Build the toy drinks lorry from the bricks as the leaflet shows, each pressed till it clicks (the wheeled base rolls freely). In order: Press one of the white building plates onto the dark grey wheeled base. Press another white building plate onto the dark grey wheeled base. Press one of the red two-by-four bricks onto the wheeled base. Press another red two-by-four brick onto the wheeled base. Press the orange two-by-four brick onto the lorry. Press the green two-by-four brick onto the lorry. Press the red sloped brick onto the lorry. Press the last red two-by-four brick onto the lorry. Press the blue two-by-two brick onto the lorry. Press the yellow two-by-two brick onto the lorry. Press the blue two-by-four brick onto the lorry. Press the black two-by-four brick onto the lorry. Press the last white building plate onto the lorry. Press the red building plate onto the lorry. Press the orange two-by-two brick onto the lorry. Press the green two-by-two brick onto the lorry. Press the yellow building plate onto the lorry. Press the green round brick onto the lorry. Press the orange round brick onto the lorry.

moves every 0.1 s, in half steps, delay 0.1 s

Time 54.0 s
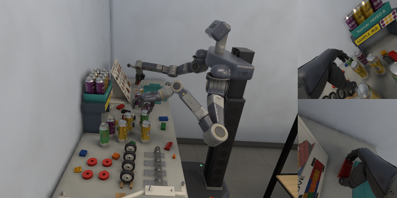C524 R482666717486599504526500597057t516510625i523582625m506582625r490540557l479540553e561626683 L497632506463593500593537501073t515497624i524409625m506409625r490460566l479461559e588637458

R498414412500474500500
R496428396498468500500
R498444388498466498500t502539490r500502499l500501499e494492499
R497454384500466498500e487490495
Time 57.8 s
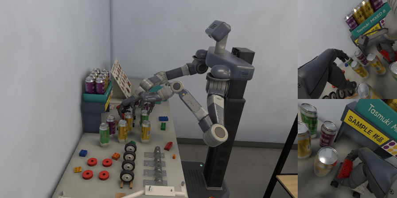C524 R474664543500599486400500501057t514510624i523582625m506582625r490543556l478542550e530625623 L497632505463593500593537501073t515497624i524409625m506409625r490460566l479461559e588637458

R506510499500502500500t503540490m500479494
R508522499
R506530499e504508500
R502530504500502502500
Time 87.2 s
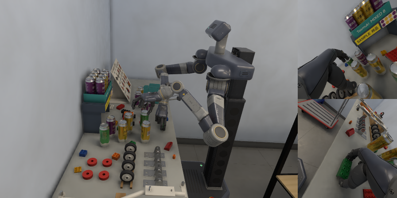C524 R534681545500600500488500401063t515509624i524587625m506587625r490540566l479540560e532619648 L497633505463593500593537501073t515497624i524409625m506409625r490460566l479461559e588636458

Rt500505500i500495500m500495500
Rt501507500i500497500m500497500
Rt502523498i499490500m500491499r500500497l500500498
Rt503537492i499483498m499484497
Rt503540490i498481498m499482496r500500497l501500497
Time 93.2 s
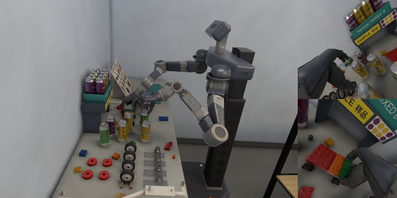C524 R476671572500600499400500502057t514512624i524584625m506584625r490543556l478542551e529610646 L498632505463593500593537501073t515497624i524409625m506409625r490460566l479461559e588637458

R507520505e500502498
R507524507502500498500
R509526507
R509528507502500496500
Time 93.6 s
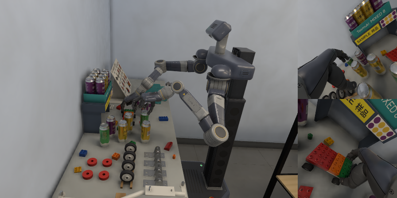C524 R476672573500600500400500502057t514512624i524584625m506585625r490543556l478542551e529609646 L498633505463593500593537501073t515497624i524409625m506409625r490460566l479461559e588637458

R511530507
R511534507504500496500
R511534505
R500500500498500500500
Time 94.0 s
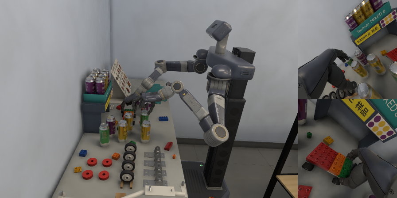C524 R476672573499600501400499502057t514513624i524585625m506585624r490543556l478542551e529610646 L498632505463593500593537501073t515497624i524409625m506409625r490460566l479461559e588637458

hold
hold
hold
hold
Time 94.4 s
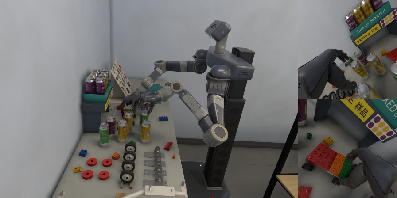C524 R476672573499600500400499502057t514512624i524584625m506584624r490543556l478542551e529610647 L498633505463593500593537501073t515497624i524409625m506409625r490460566l479461559e588637458

R502502502
hold
Rt502523497i499489500m500489499
R502504502t500502500i500499500m500499500
Rt500499500i500501500m500501500
R502500502t500498500i500503500m500503500
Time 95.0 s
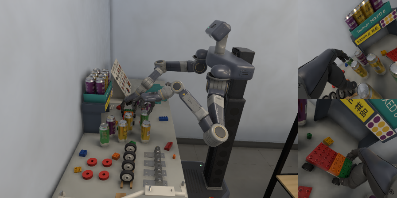C524 R475672573499600500400499502059t514511624i524585625m507585625r490543556l478542551e529610647 L498632505463593500593537501073t515497624i524409625m506409625r490460566l479461559e588637458

R502494502t500497500i500504500m500503500
R502492502t500491499i500507500m500507500r500499502l500499501
R502488502500500500500t501491500m500507501r500498504
R502478502t501494500i500502500m500504501r500499503l500498505
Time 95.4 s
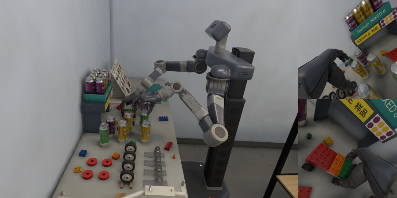C524 R476671573500600500400500502071t514505624i524591625m507591625r490542557l478541552e529609647 L497633505463593500593537501073t515497624i524409625m506409625r490460566l479461559e588637458

R502468502t501499500i500499500m500499500r500499506l501499504
R502466502r500499505e498480502
R502472500t500502500r500500504l501499503e498482500
R502484502m500499500r500500502
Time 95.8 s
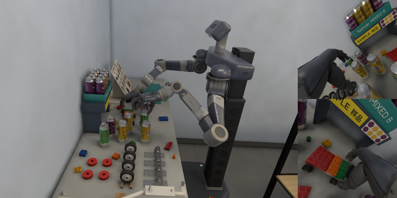C524 R475665573500600500400500502074t515502624i524591625m507592625r490541563l479540556e529606647 L497632505463593500593537501073t515497624i524409625m506409625r490460566l479461559e589636458

R502496502r500500502l500499502
Rl500500502
Rr500500502
Rr500500501
R502496502 L502500502500502500500t500502500i500499500m500498500
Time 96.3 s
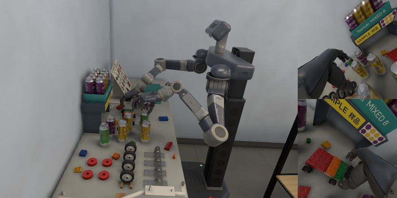C524 R475664573500600500400500502073t515503624i524591625m507591625r490541566l479539559e529605647 L497633505463593500593537501073t515497624i524409625m506409625r490460566l479461559e589636458

R502474502 L504500500500514498500
R503446506 L508500497499528494500
R510422523500500504500e504458524 L516498495497542492500
R516412545501500506500e512452545 L523500492497554490500
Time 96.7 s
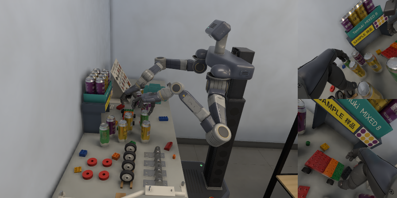C524 R476653575499600500400499502073t515503624i524591625m507591625r490541566l479539559e529600650 L499633505468594506593533482076t515499624i524408625m507408625r490460566l479461559e593634456

R524420566499500510500e526462566 L535500491497558490500
R530436584499498512500e540472583 L543500490497558490500e520490494
R533452595501498514500e553482589 L549506489495560490500e512498495
R533462599501498516500e563492591 L555510487493560491500
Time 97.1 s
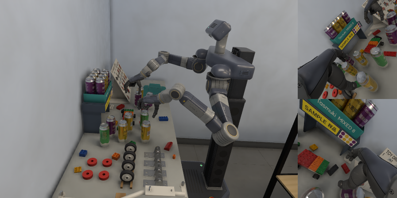C524 R482639592489599500401489501073t515503624i524591625m507591625r490541566l479539559e538594667 L508634502480597515578525443076t515499624i524408625m507408625r490460566l479461559e599632454

R534468601500500516500e575492589 L559514484491560493500
R538476601500500516500e589500592 L563520484491560493500
R538480603500498516500e600510583 L565526484491560493500
R536484605501498516500e614512578 L565532484489560493500
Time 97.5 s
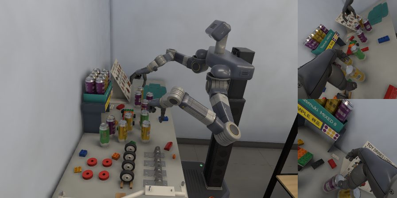C524 R489633614476597500403476500073t515503624i524591625m507591625r490541566l479539559e557594687 L521638498492598516546518413076t515499624i524408625m507408625r490460566l479461559e600630454

R536488605501500516500e625518569 L561540486487560495500e494500499
R536492603500500516500e634526556 L557548489488558497500e498498500
R530494588499500512500 L551556489488558497500e503482494
R524498568501500510500 L545564490488560499500e504460482
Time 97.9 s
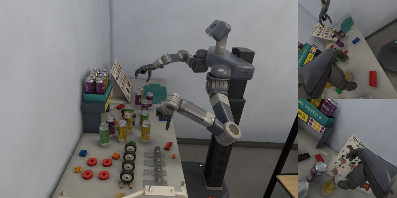C524 R495631636465594500406465500073t515503624i524591625m507591625r490541566l479539559e585598699 L534649495499600509504509400076t515499624i524408625m507408625r490460566l479461559e601629453

R514500537 L535574491488560501500e496450478
R505500512 L526582494488556501500e485472489
L514576497492544501500e480498500
R500500500500500500500 L506564499496528502500
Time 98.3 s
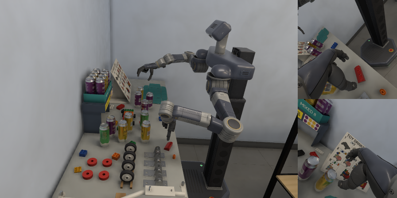C524 R497631640463593500407463500073t515503624i524591625m507591625r490541566l479539559e592599700 L540666493501600501464501407076t515499624i524408625m507408625r490460566l479461559e599624450

L504536500498512502500
L504510502
L502500502498500500500
L502498500
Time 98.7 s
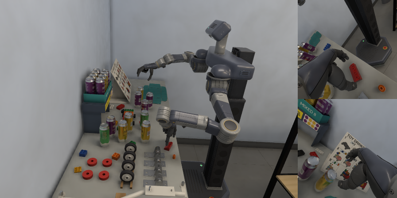C524 R497631640463593500407463500073t515503624i524591625m507591625r490541566l479539559e592599700 L540671493500600500459500409076t515499624i524408625m507408625r490460566l479461559e598625451

hold
hold
L500498502
hold
hold
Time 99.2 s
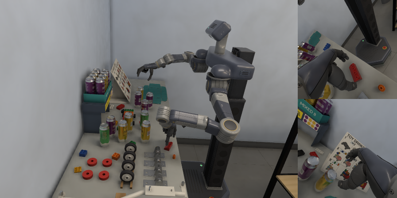C524 R497631640463593500407463500073t515503624i524591625m507591625r490541566l479539559e592599700 L540670493500600500459500409076t515499624i524408625m507408625r490460566l479461559e598625451

hold
L502522500
L504546500500498500500
L504548500
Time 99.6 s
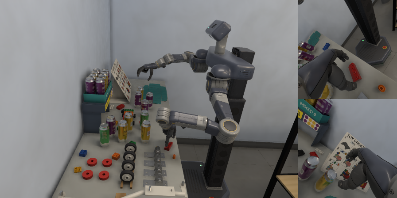C524 R497631640463593500407463500073t515503624i524591625m507591625r490541566l479539559e592599700 L540675493500600500460500409076t515499624i524408625m507408625r490460566l479461559e598628452

L502536500
L502524502
L502512500
L502504500
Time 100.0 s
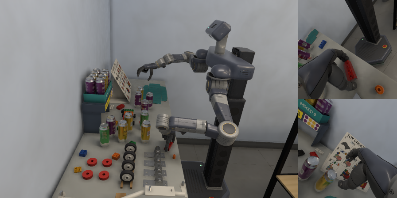C524 R497631640463593500407463500073t515503624i524591625m507591625r490541566l479539559e592599700 L540681493500600500460500408076t515499624i524408625m507408625r490460566l479461559e599631454

Le498494496
hold
hold
Lt500494500i500505500m500504500
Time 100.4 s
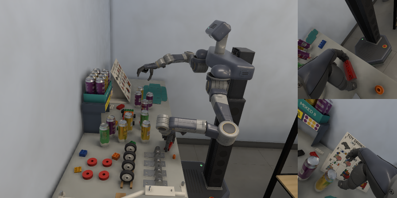C524 R497631640463593500407463500073t515503624i524591625m507591625r490541566l479539559e592599700 L540682493500600500460500408076t515499624i524408625m506407625r490460566l479461559e599630453

Lt500493500i500506500m500505500
Lm500505500
Lt500494500i500506500m500505500
Lt500495500i500505500m500505500
Lt500495500i500505500m500505500
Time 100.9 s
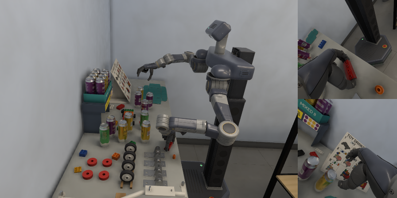C524 R497631640463593500407463500073t515503624i524591625m507591625r490541566l479539559e592599700 L540681493500600500460500408062t515492624i524415625m506414625r490460566l479461559e599630453

Lt500500501i499500500m500505500
Lt501485499i499507500m500506499r500500499l500500499
Lt502470496i499514499m500512498r500500497l500500498
Lt503458490i499520498m499517496l500500497
Li499520497m499518496r500500497
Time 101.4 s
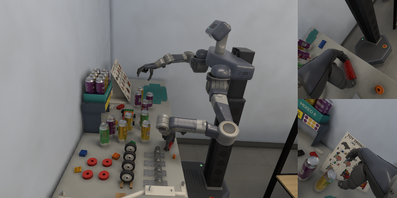C524 R497631640463593500407463500073t515503624i524591625m507591625r490541566l479539559e592599700 L540681493500600500460500408058t515490624i524417625m507416625r490460564l479461558e599630453

Lt503460490i498521497m499519496r500500497l501499498
Ll501499498
Lr500500497l501499498
hold
L500494500m500520495r500499497l500500498
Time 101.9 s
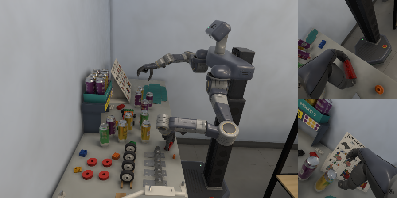C524 R497631640463593500407463500073t515503624i524591625m507591625r490541566l479539559e592599700 L540681493500600500460500408057t515489625i523417625m506416625r490460560l479460554e599630453

L500470502500494500500
L498440504500486500500r500499498l500500498
L493414509500472500500e509474489
L484398518500458500500e507468487
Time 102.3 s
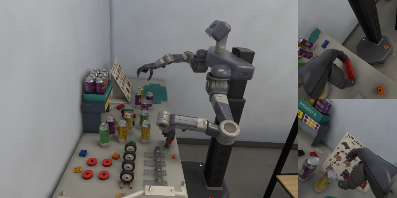C524 R497631640463593500407463500073t515503624i524591625m507591625r490541566l479539559e592599700 L539672494500600500467500406057t515489625i523417625m507416625r490459558l479460552e600626452

L469398529500450500500r500499499l500499499e495466486
L456404540502448500500e479466488
L443416554502448500500e461464490
L433430560500448500500r499499499l500499499
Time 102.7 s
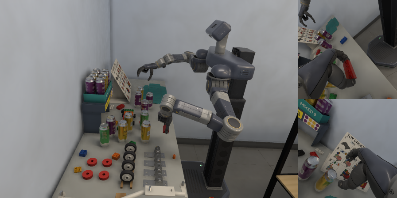C524 R497631640463593500407463500073t515503624i524591625m507591625r490541566l479539559e592599700 L531651501500600500504500400057t515489625i524417625m507416625r490458557l478459551e596618449

L428444565500448502500
L422454570500448502500
L419468574500448502500e423456509
L417480574500448502500e419452516
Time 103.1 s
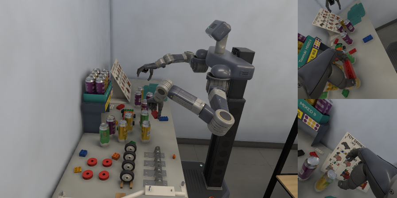C524 R497631640463593500407463500073t515503624i524591625m507591625r490541566l479539559e592599700 L514639516501600499542499409057t515489625i524417625m507416625r490458556l478458551e580609449

L415492574500446502500e416454524
L415502576502446502500e413458534
L417516574500446502500
L418530570500444502500
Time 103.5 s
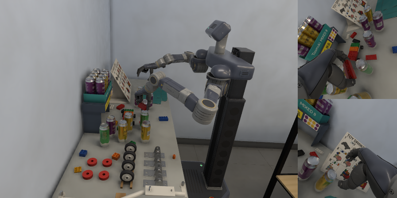C524 R497631640463593500407463500073t515503624i524591625m507591625r490541566l479539559e592599700 L496638532501600500574500433057t515489625i524417625m507416625r490458556l478458551e561600457

L424544565500442502500
L433556558500440502500
L446570545498440502500
L461580532498442502500e442524570
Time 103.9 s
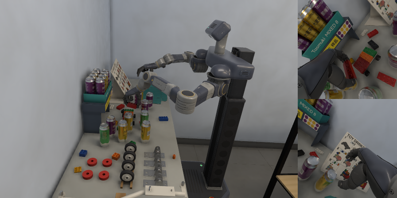C524 R497631640463593500407463500073t515503624i524591625m507591625r490541566l479539559e592599700 L480648546501600501595500470057t515489625i524417625m507416625r490458556l478458551e544600472

L478576518498454502500
L492560505498470502500
L500534498500484500500
hold
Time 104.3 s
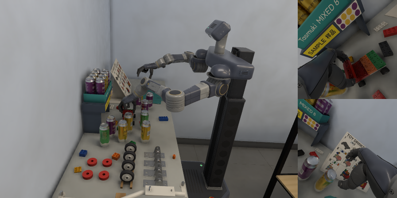C524 R497631641463593500407463500073t515503624i524591625m507591625r490541566l479539559e592599700 L475663550500600500600500499057t515489625i524417625m507416625r490458556l478458551e538605479

L502502498
hold
hold
hold
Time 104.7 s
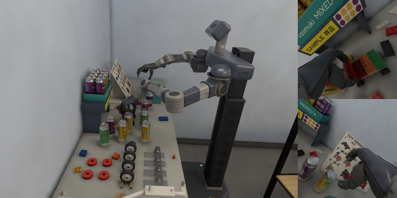C524 R497631640463593500407463500073t515503624i524591625m507591625r490541566l479539559e592599700 L475663550500600500600500500057t515489625i524417625m507416625r490458556l478458551e538606480

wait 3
L502512496
L503524494
L504518496
L502506498
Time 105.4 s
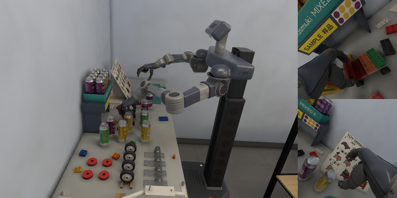C524 R497631641463593500407463500073t515503624i524591625m507591625r490541566l479539559e592599700 L475667549501600500600499500057t515489625i524417625m507416625r490458556l478458551e539608479

hold
hold
hold
hold
L500498498500498502500
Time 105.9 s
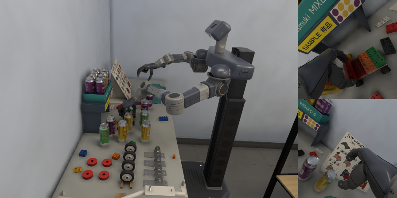C524 R497631640463593500407463500073t515503624i524591625m507591625r490541566l479539559e592599700 L475667549500600500600500500057t515489625i524417625m507416625r490458556l478458551e539608479

hold
L502500500500500500500
L504504500
L502506500
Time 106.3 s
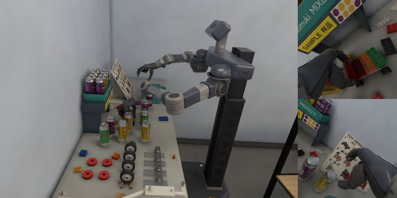C524 R497631640463593500407463500073t515503624i524591625m507591625r490541566l479539559e592599700 L475667549500600500600500501057t515489625i524417625m507416625r490458556l478458551e539608479

L502504500e496496504
hold
L502500498
L502500496
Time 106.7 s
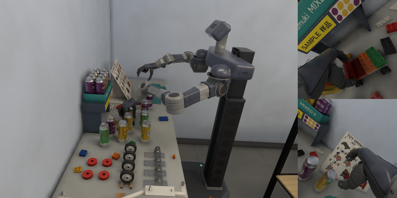C524 R497631641463593500407463500073t515503624i524591625m507591625r490541566l479539559e592599700 L475668550500600500600500501057t515489625i524417625m507416625r490458556l478458551e539608480

L500500498
hold
L500502500
L502504500
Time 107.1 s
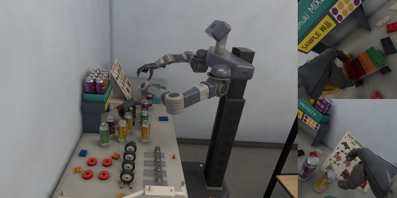C524 R497631640463593500407463500073t515503624i524591625m507591625r490541566l479539559e592599700 L475668550500600500600500501057t514489625i524417625m507417625r490458556l478458551e539608480

L504506498
L504510496498500498500
L505514493
L507518493
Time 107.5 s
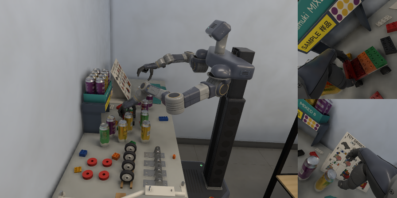C524 R497631641463593500407463500073t515503624i524591625m507591625r490541566l479539559e592599700 L475668549500600499600500501057t514489625i524417625m507416625r490458556l478458551e539608480

L508522495
L510524495
L511528493498500496500
L511530493
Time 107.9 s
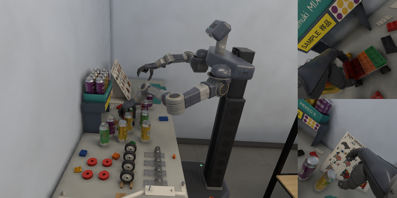C524 R497631641463593500407463500073t515503624i524591625m507591625r490541566l479539559e592599700 L475669548500600499600500501057t514488624i524416625m507416625r490458556l478458551e539609479

L511532493
L511534493
L500500498500500500500
hold
